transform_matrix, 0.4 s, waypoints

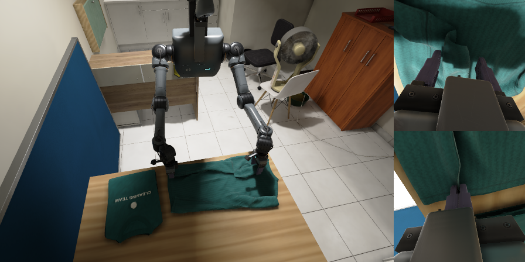R 687 -212 810, 9 1 -100, 99 11 9, 5. L 685 304 827, 10 1 -99, 99 10 10, 66. Base. Camera 1256 -118 1838, -66 6 -75, 9 100 1
right matrix: -0.110 0.990 0.090 0.687 0.994 0.110 0.009 -0.212 -0.001 0.090 -0.996 0.810; gripper: 0.005
left matrix: -0.105 0.989 0.103 0.685 0.994 0.105 0.008 0.304 -0.003 0.103 -0.995 0.827; gripper: 0.066
base: 0.000 0.000 0.000

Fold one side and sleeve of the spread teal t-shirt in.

right matrix: -0.110 0.990 0.090 0.687 0.994 0.109 0.009 -0.212 -0.001 0.090 -0.996 0.810
left matrix: -0.104 0.989 0.104 0.685 0.995 0.104 0.008 0.304 -0.003 0.104 -0.995 0.811
